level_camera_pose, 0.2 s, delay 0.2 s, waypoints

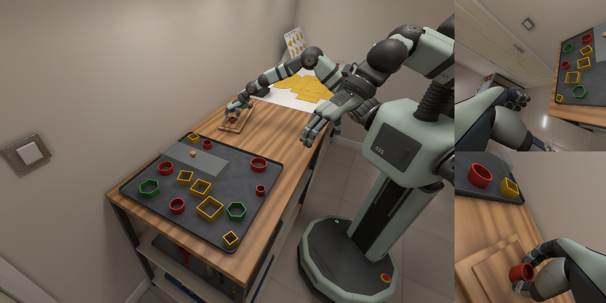R 27 645 1080, 1 100 3, -99 0 15, 25, tips 12 20 105, 20 58 105, 5 58 105, -8 36 47. L 229 323 464, 0 100 0, 94 0 35, 81, tips 13 10 103, 18 -89 104, 3 -89 105, -11 -90 102. Base. Camera 1547, 0 63 78, 100 0 0
R507661520501600503401500515025t500500500i500500500m500500500r500500500 L557581366500600500594500535081t500500500i500500500m500500500r500500500 B500500500

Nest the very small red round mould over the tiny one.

R507650516500600503401500515034t501495500i500505501m500506500r500498506
